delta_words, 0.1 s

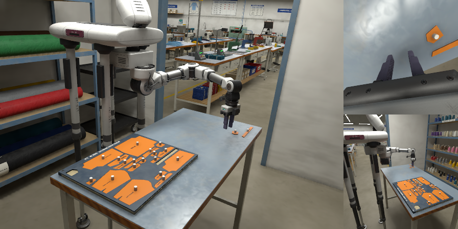R 340 547 1321, -1 100 -1, 77 1 64, 34. Base. Camera 622, 2 35 94, 100 -6 0

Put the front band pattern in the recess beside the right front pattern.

R right 52 down 1 away 34 cw 2 B500500500
